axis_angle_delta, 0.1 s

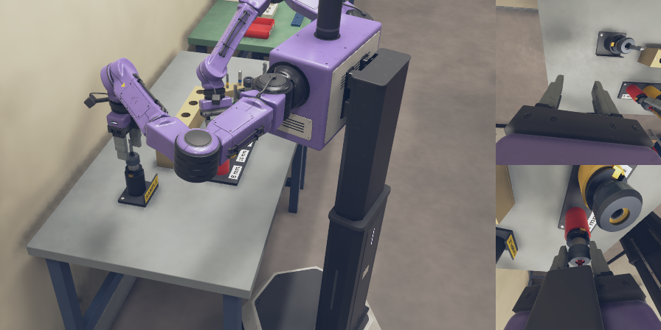R 345 78 135, -29 25 -93, -64 -77 -1, 42. L 389 420 273, 0 0 -100, 20 -98 0, 55. Base. Camera -513 1283 1125, 42 -68 -60, -84 -54 1

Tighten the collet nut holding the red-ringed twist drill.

right position: -0.2 -0.2 0.0; rotation: -0.02 0.02 -1.00 19.5; gripper: 3.1
left position: 0.0 0.0 0.0
base: 0.0 0.0 0.0
